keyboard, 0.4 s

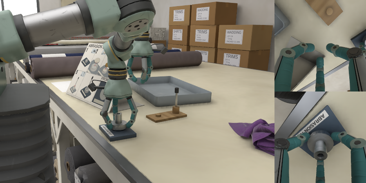R -61 302 821, 0 100 0, 71 0 70, 53, tips 0 -34 148, 30 17 147, -30 18 148. L 16 191 1017, 0 100 0, 25 0 -97, 30, tips 0 23 146, 20 -11 146, -20 -12 146. Base. Camera 339, 0 23 97, 100 -1 0

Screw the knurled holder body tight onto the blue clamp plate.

R> x17 thumb 0 20 -10 index -25 -15 -14 middle 24 -14 -16 L> x1
